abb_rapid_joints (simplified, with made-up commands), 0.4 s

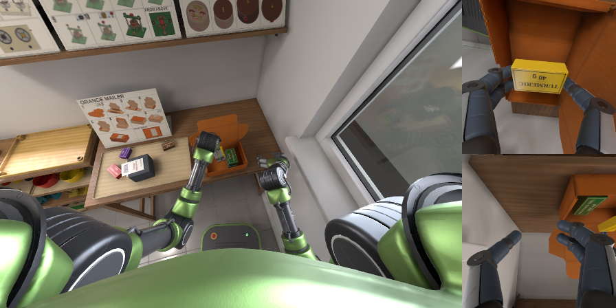R joints -16 -24 134 -47 -71 -74, 466 -198 992, 70 13 -71, -26 96 -8, 55, tips 0 -37 145, 12 35 146, -12 35 147. L joints -21 5 110 -14 -76 -140, 530 45 938, 5 -22 -97, 96 26 -1, 69, tips 0 43 145, 12 -43 147, -12 -43 147. Torso joints 676. Base. Head -2 60. Camera 100 -3 1665, 50 -2 -87, -3 -100 0
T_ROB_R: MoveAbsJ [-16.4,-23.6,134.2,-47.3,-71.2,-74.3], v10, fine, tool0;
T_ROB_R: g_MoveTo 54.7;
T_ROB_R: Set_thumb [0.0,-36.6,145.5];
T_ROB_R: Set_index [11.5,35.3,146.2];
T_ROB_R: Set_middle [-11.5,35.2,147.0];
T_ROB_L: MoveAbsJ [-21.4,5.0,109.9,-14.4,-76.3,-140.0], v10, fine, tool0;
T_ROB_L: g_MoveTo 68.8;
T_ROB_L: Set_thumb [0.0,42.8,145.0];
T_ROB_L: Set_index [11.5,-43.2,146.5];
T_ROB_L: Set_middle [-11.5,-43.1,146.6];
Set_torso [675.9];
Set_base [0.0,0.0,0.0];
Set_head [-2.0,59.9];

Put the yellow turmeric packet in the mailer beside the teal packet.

T_ROB_R: MoveAbsJ [-16.3,-23.6,134.3,-47.2,-71.1,-74.3], v10, fine, tool0;
T_ROB_R: g_MoveTo 54.5;
T_ROB_R: Set_thumb [0.0,-36.8,145.5];
T_ROB_R: Set_index [11.5,35.1,146.3];
T_ROB_R: Set_middle [-11.5,35.5,146.6];
T_ROB_L: MoveAbsJ [-22.0,5.2,109.6,-14.0,-75.6,-142.2], v10, fine, tool0;
T_ROB_L: g_MoveTo 54.1;
T_ROB_L: Set_thumb [0.0,17.6,140.9];
T_ROB_L: Set_index [11.5,-21.2,143.5];
T_ROB_L: Set_middle [-11.5,-20.2,143.5];
Set_head [-2.1,59.8];
